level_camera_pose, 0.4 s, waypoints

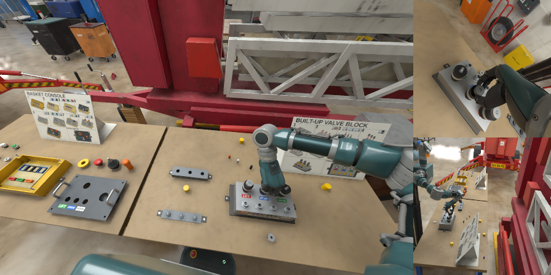R 249 547 219, 2 100 0, 27 0 -96, 22, tips 15 27 124, 24 65 126, 6 64 126, -10 40 66, -21 39 60. Base. Camera 695, 0 76 65, 100 0 0
R562637305502600500527500404022t500500500i500500500m500500500r500500500l500500500 B500500500

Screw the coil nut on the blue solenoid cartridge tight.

R563637305502600498446499416005t502516495i499493497m500494497r500500497l501500497
